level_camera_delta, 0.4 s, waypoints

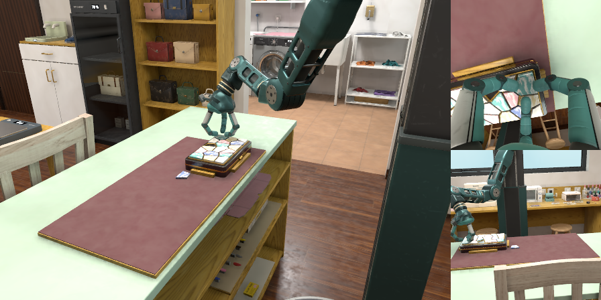R -14 441 1153, 0 100 0, 93 0 36, 27, tips 0 -22 137, 19 11 137, -20 11 137. Base. Camera 506, 0 40 92, 100 0 0

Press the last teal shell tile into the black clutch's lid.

R499502500500501500493t500503500i496498500m504498500 B500500500
